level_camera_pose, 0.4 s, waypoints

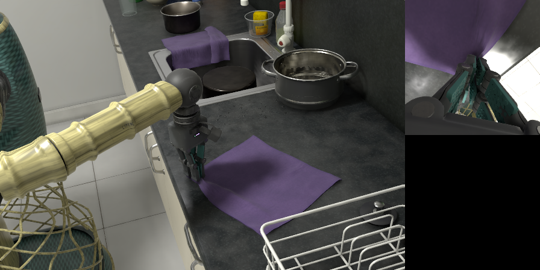R -96 749 995, -1 100 0, -73 0 -69, 3. Camera 1677, -5 54 84, 100 10 0
R476687499499600500427500431003

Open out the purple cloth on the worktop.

R476688498499600501428500431000
